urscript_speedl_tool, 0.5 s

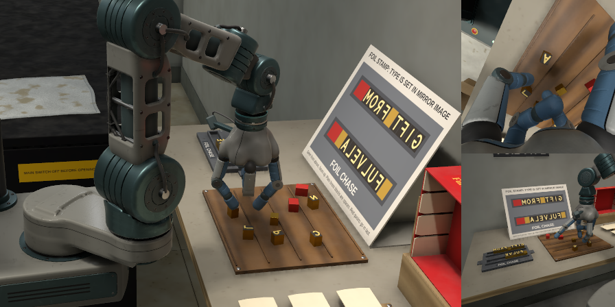R 61 702 1296, 0 100 1, 100 0 4, 26, tips 0 -23 157, 125 0 136, 0 22 157, 24 0 98. Base. Camera 758, 2 42 91, 100 -5 0

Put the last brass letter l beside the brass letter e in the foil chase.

speedl(in_tool([-0.071, 0.005, 0.017, -0.01, 0.01, 0.05]), a=5)
rq_move(213)
set_thumb([0.000, 0.000, 0.000])
set_index([0.000, 0.000, 0.000])
set_middle([0.000, 0.000, 0.000])
set_ring([0.000, 0.000, 0.000])
set_base([0.000, 0.000, 0.000])
